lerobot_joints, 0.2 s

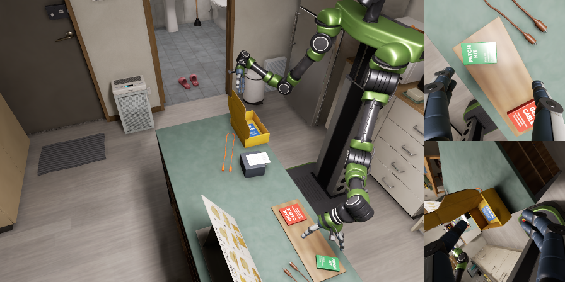R joints 49 19 97 92 -109 123, 493 -402 1012, 28 64 -72, -47 -56 -68, 96, tips 0 -57 146, 12 56 147, -12 56 147. L joints 48 37 74 40 -96 102, 551 647 943, 9 12 -99, 81 -59 0, 126, tips 0 76 145, 12 -76 146, -12 -75 146. Torso joints 613. Base. Camera 1143 1054 2064, -22 -69 -69, -95 31 -2
{"right_j1.pos": 49.2, "right_j2.pos": 18.6, "right_j3.pos": 96.7, "right_j4.pos": 92.0, "right_j5.pos": -108.7, "right_j6.pos": 123.2, "right_grip.pos": 76, "right_thumb_x.pos": 0.0, "right_thumb_y.pos": -56.9, "right_thumb_z.pos": 145.6, "right_index_x.pos": 11.5, "right_index_y.pos": 55.8, "right_index_z.pos": 146.7, "right_middle_x.pos": -11.5, "right_middle_y.pos": 55.7, "right_middle_z.pos": 146.8, "left_j1.pos": 48.5, "left_j2.pos": 37.2, "left_j3.pos": 73.5, "left_j4.pos": 39.6, "left_j5.pos": -96.1, "left_j6.pos": 101.7, "left_grip.pos": 100, "left_thumb_x.pos": 0.0, "left_thumb_y.pos": 76.2, "left_thumb_z.pos": 145.4, "left_index_x.pos": 11.5, "left_index_y.pos": -75.6, "left_index_z.pos": 146.2, "left_middle_x.pos": -11.5, "left_middle_y.pos": -74.7, "left_middle_z.pos": 145.9, "t1.pos": 612.7, "forward.pos": 0.0, "left.pos": 0.0, "turn_left.pos": 0.0}

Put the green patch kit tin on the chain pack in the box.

{"right_j1.pos": 49.2, "right_j2.pos": 18.6, "right_j3.pos": 96.7, "right_j4.pos": 91.9, "right_j5.pos": -108.8, "right_j6.pos": 123.2, "right_grip.pos": 76, "right_thumb_x.pos": 0.0, "right_thumb_y.pos": -56.5, "right_thumb_z.pos": 145.4, "right_index_x.pos": 11.5, "right_index_y.pos": 56.1, "right_index_z.pos": 146.7, "right_middle_x.pos": -11.5, "right_middle_y.pos": 56.0, "right_middle_z.pos": 146.8, "left_j1.pos": 51.1, "left_j2.pos": 43.6, "left_j3.pos": 61.6, "left_j4.pos": 38.2, "left_j5.pos": -90.2, "left_j6.pos": 99.6, "left_grip.pos": 100, "left_thumb_x.pos": 0.0, "left_thumb_y.pos": 76.1, "left_thumb_z.pos": 145.5, "left_index_x.pos": 11.5, "left_index_y.pos": -75.6, "left_index_z.pos": 146.2, "left_middle_x.pos": -11.5, "left_middle_y.pos": -74.8, "left_middle_z.pos": 145.8, "t1.pos": 612.7, "forward.pos": 0.0, "left.pos": -0.1, "turn_left.pos": 0.0}
